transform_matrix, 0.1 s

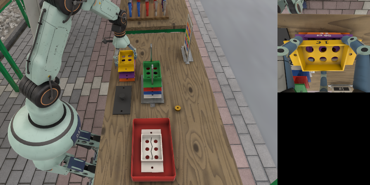R 265 382 100, 0 0 -100, 49 87 0, 112, tips 0 -65 148, 53 26 148, -59 34 146. Base. Camera 406 -568 823, -5 68 -73, 100 1 -5
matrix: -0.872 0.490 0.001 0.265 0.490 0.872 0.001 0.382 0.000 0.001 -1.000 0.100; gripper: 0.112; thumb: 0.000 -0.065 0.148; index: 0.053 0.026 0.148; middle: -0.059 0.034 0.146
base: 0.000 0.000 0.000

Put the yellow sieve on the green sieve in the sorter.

matrix: -0.871 0.491 0.001 0.273 0.491 0.871 0.000 0.374 -0.001 0.001 -1.000 0.145; gripper: 0.098; thumb: 0.000 -0.059 0.149; index: 0.039 0.025 0.148; middle: -0.041 0.024 0.147
